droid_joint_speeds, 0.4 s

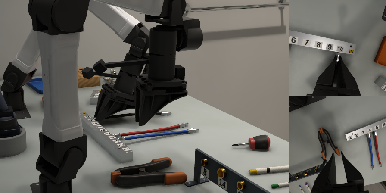R joints 19 -1 106 76 90 23, 266 -210 919, -2 0 -100, 8 100 0, 21. L joints 34 32 94 73 79 39, 260 92 822, -37 2 -93, -10 99 7, 10. Camera -97 -1124 1278, 36 88 -30, 93 -37 2

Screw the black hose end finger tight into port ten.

[0.00, 0.00, 0.00, 0.00, 0.00, 0.00, 0.72, -0.59, -0.43, 0.94, -1.00, -1.26, -0.93, 1.00]
